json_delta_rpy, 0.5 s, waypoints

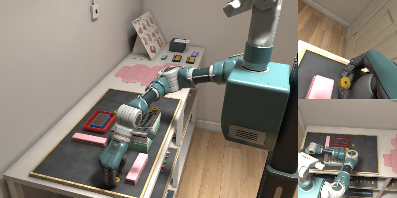R 412 224 27, 0 -1 -100, 13 99 -1, 19, tips 15 30 124, 24 63 125, 6 64 125, -10 40 65, -21 39 58. Base. Camera 20 855 743, 35 -81 -48, -91 -41 2

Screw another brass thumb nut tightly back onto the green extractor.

{"arm": {"position": {"x": 0.6, "y": 0.3, "z": 14.2}, "grip": 0.03, "thumb": {"thumb_x": 2.2, "thumb_y": 17.9, "thumb_z": -5.6}, "index": {"index_x": -1.9, "index_y": -9.0, "index_z": -1.9}, "middle": {"middle_x": 0.0, "middle_y": -9.0, "middle_z": -3.0}, "ring": {"ring_x": 0.1, "ring_y": -0.1, "ring_z": -5.7}, "little": {"little_x": 0.6, "little_y": 0.0, "little_z": -3.7}}, "base": {"forward": 0.0, "left": -0.1, "turn_left": 0.0}}
